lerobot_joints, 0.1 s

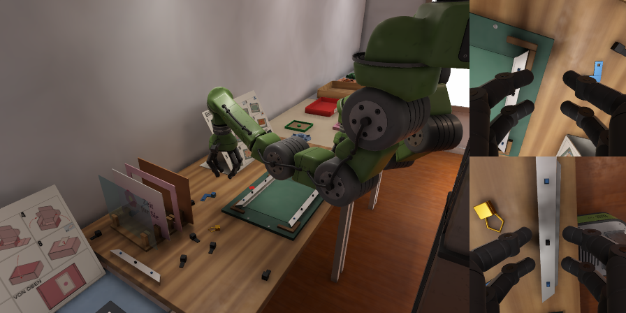R joints 45 -35 69 75 121 144 -97, 303 -430 41, -4 0 -100, -99 10 4, 30, tips 19 -23 146, 18 23 146, -18 22 146, -18 -22 146. L joints -17 20 52 41 117 153 -31, 576 42 144, -3 -1 -100, 96 27 -3, 29, tips 18 23 146, 18 -23 146, -18 -22 146, -18 23 146. Torso joints 717. Base. Camera -10 782 668, 53 -72 -44, -82 -58 -3
{"right_j1.pos": 45.0, "right_j2.pos": -35.3, "right_j3.pos": 69.5, "right_j4.pos": 75.0, "right_j5.pos": 121.4, "right_j6.pos": 143.7, "right_j7.pos": -96.7, "right_grip.pos": 24, "right_thumb_x.pos": 18.6, "right_thumb_y.pos": -23.0, "right_thumb_z.pos": 145.8, "right_index_x.pos": 18.4, "right_index_y.pos": 23.0, "right_index_z.pos": 145.9, "right_middle_x.pos": -18.4, "right_middle_y.pos": 22.4, "right_middle_z.pos": 145.5, "right_ring_x.pos": -18.4, "right_ring_y.pos": -22.2, "right_ring_z.pos": 145.7, "left_j1.pos": -17.0, "left_j2.pos": 20.1, "left_j3.pos": 52.3, "left_j4.pos": 40.8, "left_j5.pos": 116.8, "left_j6.pos": 152.6, "left_j7.pos": -31.1, "left_grip.pos": 23, "left_thumb_x.pos": 18.5, "left_thumb_y.pos": 22.6, "left_thumb_z.pos": 146.2, "left_index_x.pos": 18.4, "left_index_y.pos": -22.5, "left_index_z.pos": 146.2, "left_middle_x.pos": -18.4, "left_middle_y.pos": -22.4, "left_middle_z.pos": 146.1, "left_ring_x.pos": -18.4, "left_ring_y.pos": 22.6, "left_ring_z.pos": 146.1, "t1.pos": 716.8, "forward.pos": 0.0, "left.pos": 0.0, "turn_left.pos": 0.0}

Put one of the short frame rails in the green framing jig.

{"right_j1.pos": 44.9, "right_j2.pos": -33.8, "right_j3.pos": 65.6, "right_j4.pos": 75.8, "right_j5.pos": 123.7, "right_j6.pos": 140.7, "right_j7.pos": -93.8, "right_grip.pos": 20, "right_thumb_x.pos": 18.6, "right_thumb_y.pos": -20.0, "right_thumb_z.pos": 146.8, "right_index_x.pos": 18.4, "right_index_y.pos": 19.0, "right_index_z.pos": 146.9, "right_middle_x.pos": -18.4, "right_middle_y.pos": 19.4, "right_middle_z.pos": 146.5, "right_ring_x.pos": -18.4, "right_ring_y.pos": -19.2, "right_ring_z.pos": 146.7, "left_j1.pos": -17.0, "left_j2.pos": 20.1, "left_j3.pos": 52.4, "left_j4.pos": 40.8, "left_j5.pos": 116.8, "left_j6.pos": 152.6, "left_j7.pos": -31.1, "left_grip.pos": 23, "left_thumb_x.pos": 18.5, "left_thumb_y.pos": 21.9, "left_thumb_z.pos": 146.2, "left_index_x.pos": 18.4, "left_index_y.pos": -22.2, "left_index_z.pos": 146.1, "left_middle_x.pos": -18.4, "left_middle_y.pos": -22.2, "left_middle_z.pos": 146.1, "left_ring_x.pos": -18.4, "left_ring_y.pos": 22.0, "left_ring_z.pos": 146.1, "t1.pos": 716.8, "forward.pos": 0.1, "left.pos": 0.0, "turn_left.pos": 0.0}
